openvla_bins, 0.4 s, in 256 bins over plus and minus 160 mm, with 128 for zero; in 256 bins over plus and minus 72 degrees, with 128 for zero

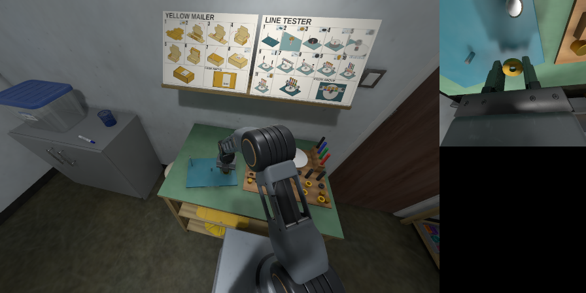R 34 128 829, 0 68 74, 98 15 -14, 35. Base. Camera 774, 0 -67 -74

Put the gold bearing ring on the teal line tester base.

75 112 142 128 127 127 65 128 128 128
